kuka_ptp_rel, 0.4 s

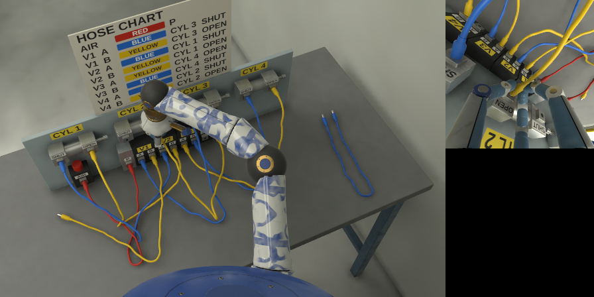R joints -149 -60 -95 69 -69 85 -64, 658 51 193, 24 0 -97, -20 98 -5, 8, tips 0 -15 146, 8 8 144, -3 8 142. Torso joints 508. Base. Camera -221 230 1387, 52 -23 -82, -42 -91 -1

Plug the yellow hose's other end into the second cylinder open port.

PTP_REL {A1 -0.88, A2 -0.36, A3 -0.40, A4 -1.64, A5 -0.23, A6 0.18, A7 -0.82}
GRIP(10.6)
